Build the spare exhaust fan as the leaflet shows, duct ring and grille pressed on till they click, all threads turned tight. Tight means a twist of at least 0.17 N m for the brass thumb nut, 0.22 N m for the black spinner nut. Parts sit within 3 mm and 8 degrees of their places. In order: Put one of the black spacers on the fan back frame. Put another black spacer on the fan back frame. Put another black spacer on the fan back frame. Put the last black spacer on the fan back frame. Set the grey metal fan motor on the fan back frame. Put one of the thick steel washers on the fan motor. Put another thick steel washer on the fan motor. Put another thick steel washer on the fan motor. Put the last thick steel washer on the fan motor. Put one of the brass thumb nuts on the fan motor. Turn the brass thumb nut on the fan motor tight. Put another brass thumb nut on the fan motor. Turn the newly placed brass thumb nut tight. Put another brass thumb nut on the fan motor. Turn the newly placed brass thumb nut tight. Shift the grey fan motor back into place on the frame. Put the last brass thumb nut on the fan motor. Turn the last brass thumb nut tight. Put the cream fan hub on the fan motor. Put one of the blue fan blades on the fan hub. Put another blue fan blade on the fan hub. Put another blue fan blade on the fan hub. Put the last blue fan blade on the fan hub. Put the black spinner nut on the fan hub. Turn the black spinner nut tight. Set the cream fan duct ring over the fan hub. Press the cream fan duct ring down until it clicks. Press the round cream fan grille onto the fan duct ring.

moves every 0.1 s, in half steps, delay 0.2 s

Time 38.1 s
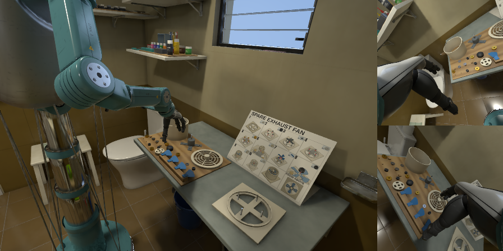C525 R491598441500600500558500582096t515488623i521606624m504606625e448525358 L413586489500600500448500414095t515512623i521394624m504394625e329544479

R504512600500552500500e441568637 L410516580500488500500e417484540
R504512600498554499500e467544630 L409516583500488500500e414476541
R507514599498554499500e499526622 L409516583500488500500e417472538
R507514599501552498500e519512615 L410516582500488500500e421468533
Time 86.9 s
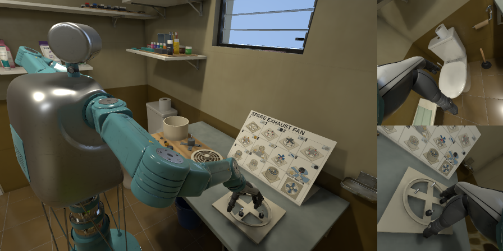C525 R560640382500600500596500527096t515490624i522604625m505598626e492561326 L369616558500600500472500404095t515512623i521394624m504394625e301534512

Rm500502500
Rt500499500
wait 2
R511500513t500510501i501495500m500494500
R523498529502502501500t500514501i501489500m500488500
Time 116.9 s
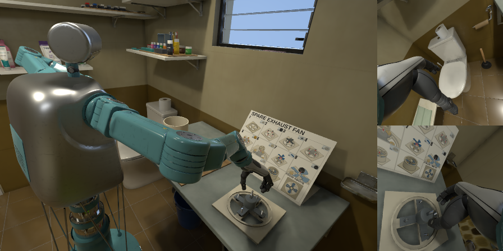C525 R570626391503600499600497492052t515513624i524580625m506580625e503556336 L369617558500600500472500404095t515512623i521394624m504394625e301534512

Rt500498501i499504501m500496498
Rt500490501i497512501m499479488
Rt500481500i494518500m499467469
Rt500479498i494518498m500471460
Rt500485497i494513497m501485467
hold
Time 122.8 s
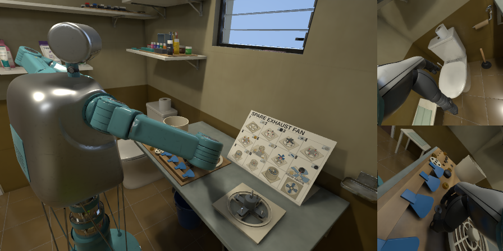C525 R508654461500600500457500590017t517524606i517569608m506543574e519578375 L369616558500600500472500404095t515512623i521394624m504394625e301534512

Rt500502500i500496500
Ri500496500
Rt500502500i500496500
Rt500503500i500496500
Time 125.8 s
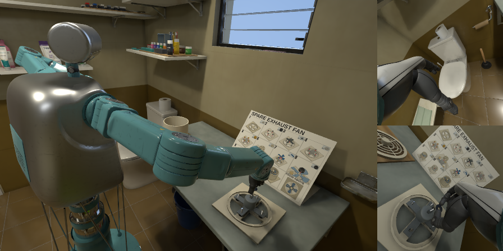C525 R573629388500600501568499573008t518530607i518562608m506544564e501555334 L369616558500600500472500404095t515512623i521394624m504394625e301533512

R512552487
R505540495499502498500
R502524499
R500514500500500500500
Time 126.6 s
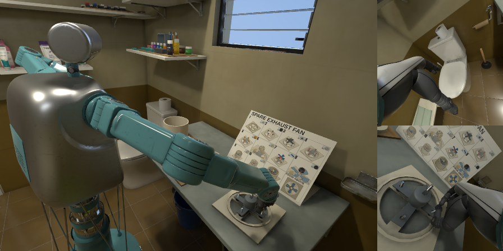C525 R579643381500600500576500565008t518530607i518562608m506544564e506559339 L369616558500600500472500404095t515512623i521394624m504394625e301533512

R500506500
R500510500
R500512500
R500512500
hold
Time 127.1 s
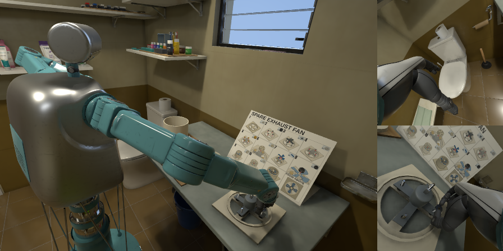C525 R579645381500600500576500565008t518530607i518562608m506544564e506560339 L369616558500600500472500404095t515512623i521394624m504394625e301534512

hold
hold
R500508500t499506497i502491496
R500514500t499510495i502488494
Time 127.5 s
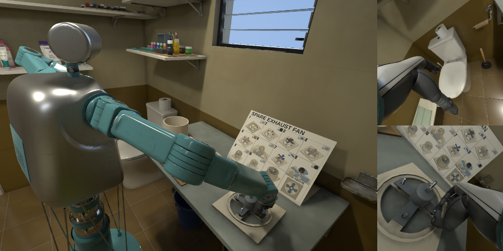C525 R579646381500600500576500565008t518530607i518562608m506544564e506560340 L369616558500600500472500404095t515512623i521394624m504394625e301534512

R500518500
R500516500t500508496i501490495
R500512500t500503499i501497499
Rt501499500i501500500
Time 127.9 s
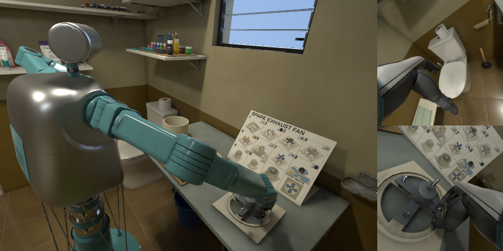C525 R579649381500600500576500565008t517530607i518562608m506544564e507561341 L369616558500600500472500404095t515512623i521394624m504394625e301534512

R500502500t500498500i500502500
R500498500t500497500i500503500
R500484500t499496500i499505500m500500502
R499464502t500497500i500504500m500499506
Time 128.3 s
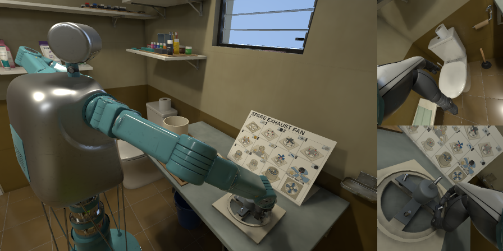C525 R579650381500600500576500565010t517529607i518563608m506544564e508562341 L369616558500600500472500404095t515512623i521394624m504394625e301533512

R497440505500498500500i499503500m500500506
R488424513500494500500t500499500i499502500m500500506
R470424535500486500500m500500505
R450438557500476500500i500501499
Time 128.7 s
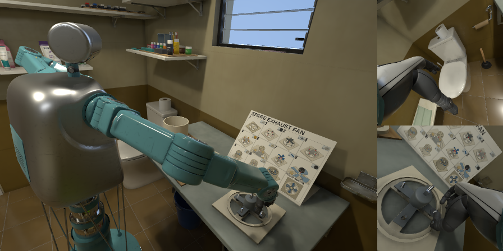C525 R579641382500600500576500566015t517526607i517568608m506544569e506559339 L369616558500600500472500404095t515512623i521394624m504394625e301534512

R432464577500466500500m500500502
R422484591500460500500m500500501
R416494598501458502500
R415496600501458502500
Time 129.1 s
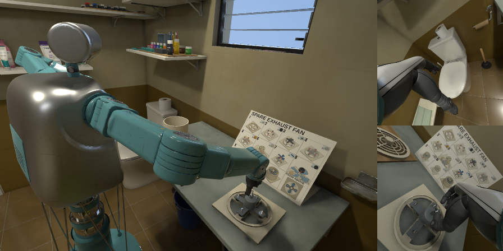C525 R567630395501600500562500579016t517525607i517569607m506544574e501555334 L369616558500600500472500404095t515512623i521394624m504394625e301534512

R415498600500458500500
R414498599500458500500
R414498599501458502500
R415500600501458502500
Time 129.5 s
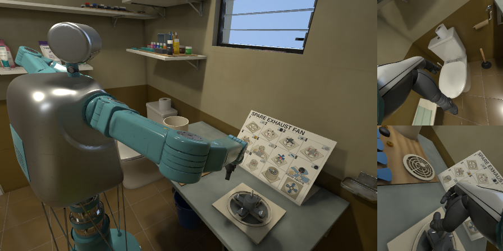C525 R549629415501600500535500594016t517525607i517569607m506544574e504556336 L369616558500600500472500404095t515512623i521394624m504394625e301534512

R416500598500458500500
R416498598500458500500e538522558
R415498600502458501500
R415498600502458501500
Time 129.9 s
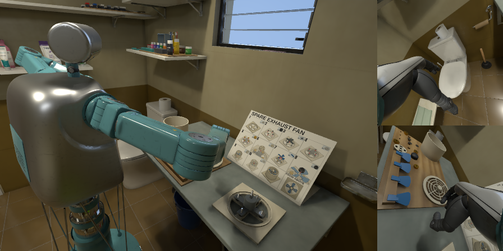C525 R531629436500600500505500600016t517525607i517569607m506544574e510561345 L369616558500600500472500404095t515512623i521394624m504394625e301534512

R414502597499458502500
R416500598499458502500
R416500598500458500500e527520609
R414500597502460501500e519516615
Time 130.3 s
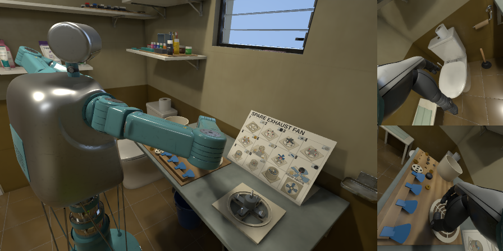C525 R513629456500600500474500597016t517525607i517569607m506544574e518566361 L369616558500600500472500404095t515512623i521394624m504394625e301534512

R416500598502460501500
R416502598500458500500
R416502598500458500500
R415502600502458501500
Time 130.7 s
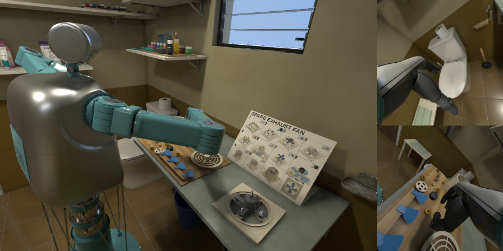C525 R495629477500600500447500585016t517525607i517569607m506544574e522570385 L369616558500600500472500404095t515512623i521394624m504394625e301534512

R416504598502458501500e462512628
R414504597500460500500e449508629
R416506596501460498500e433510625
R422514589502462499500e424514614
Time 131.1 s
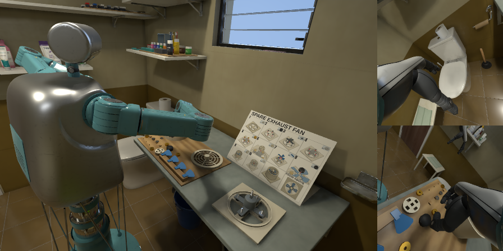C525 R477630498499600500423500564016t517525607i517569607m506544574e516575412 L369616558500600500472500404095t515512623i521394624m504394625e301534512

R441530567502472501500
R461546544500482500500
R482548522
R494540509502498499500
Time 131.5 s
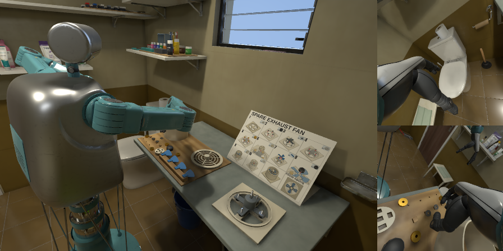C525 R462635514499600499410500544016t517525607i517569607m506544574e501577436 L369617558500600500472500404095t515512623i521394624m504394625e301534512

R499524502
hold
R502500501500500500500
hold
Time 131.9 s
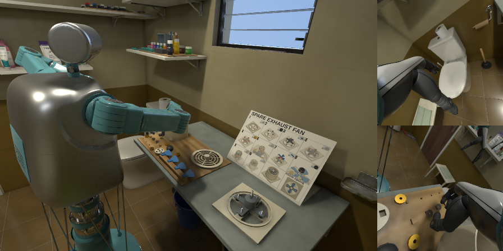C525 R461641516500600500409500542016t517525607i517569607m506544574e496582440 L369616558500600500472500404095t515512623i521394624m504394625e301534512

hold
R500512500
R500526500
R500538500
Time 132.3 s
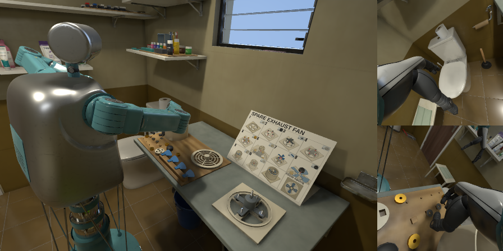C525 R461641516500600500409500542016t517525607i517569607m506544574e496582440 L369616558500600500472500404095t515512623i521394624m504394625e301533512

R500540500
R500538500
R500530500t500503499i500498500
R500518500t500505499i500495500
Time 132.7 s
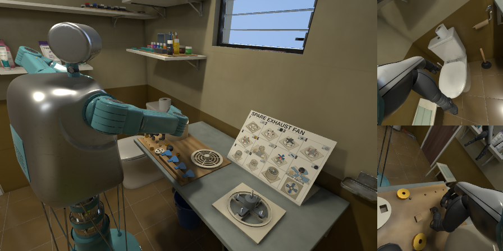C525 R461649516500600500409500542016t517525607i517569607m506544574e493585440 L369616558500600500472500404095t515512623i521394624m504394625e301533512

R500508500
Ri501495500
Ri501495500
Rt501501500i501495500
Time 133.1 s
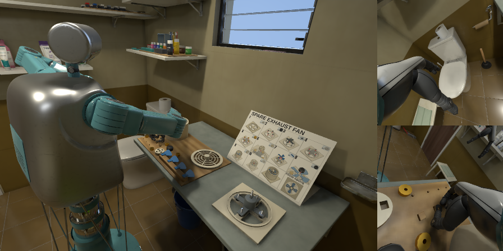C525 R461653516500600500409500542010t517529606i518565607m506544574e491587440 L369616558500600500472500404095t515512623i521394624m504394625e301533512

Rt500502500i500495500
Rt501500500i500499500
Rt500503499i500497498m500500498
Rm500500497
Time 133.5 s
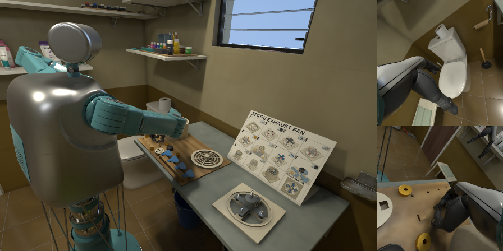C525 R461653516500600500409500542008t517530607i518561608m506544574e491588440 L369616558500600500472500404095t515512623i521394624m504394625e301533512

R500492500t500505498i501495498m500500497
R500478500m500500497
R512464487m500500497e531478484
R532458459500504500500m500500497e559474456
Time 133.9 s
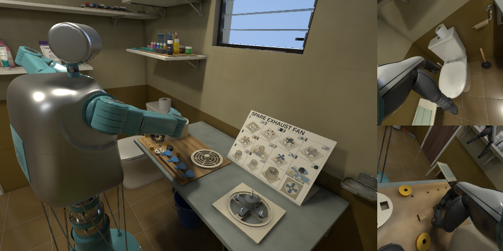C525 R461651516500600500409500542007t518531607i518561608m506544571e492587440 L369616558500600500472500404095t515512623i521394624m504394625e301534512

R552464431500506500500e575480427
R565476412499508502500m500500497e577488407
R572488401499510502500e570492394
R575492398498510501500e560490390
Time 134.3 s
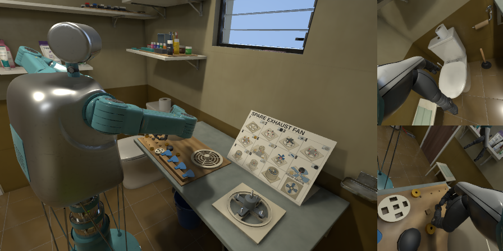C525 R469644506500600501410500544007t518531607i518561608m506544568e503583432 L369616558500600500472500404095t515512623i521394624m504394625e301533512

R575494398498510501500m500500497e548488389
R575494398500510500500e538488390
R575496398500508500500e527486389
R575496398498508501500m500501499e518484393
